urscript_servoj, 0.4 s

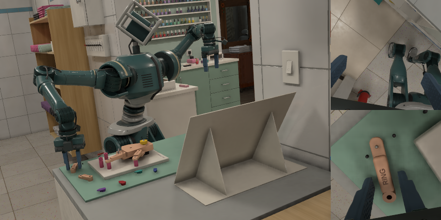R joints 66 124 -94 106 -83 64 30, 153 -608 26, 0 0 -100, 77 64 0, 35. L joints -9 120 36 124 -51 92 -133, 307 281 278, 0 0 -100, 0 -100 0, 110. Torso joints 387. Base. Camera 1290 -1471 529, -59 78 -22, 81 58 -11
servoj([1.1447, 2.1644, -1.6327, 1.8505, -1.4433, 1.1105, 0.5214]) # right
rq_move(173) # right
servoj([-0.1595, 2.1020, 0.6349, 2.1693, -0.8939, 1.6004, -2.3175]) # left
rq_move(0) # left
set_torso([0.387])
set_base([0.000, 0.000, 0.0000])

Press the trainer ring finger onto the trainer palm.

servoj([1.1432, 2.1587, -1.6419, 1.8479, -1.4464, 1.0982, 0.5242]) # right
set_base([0.000, 0.000, -0.0001])
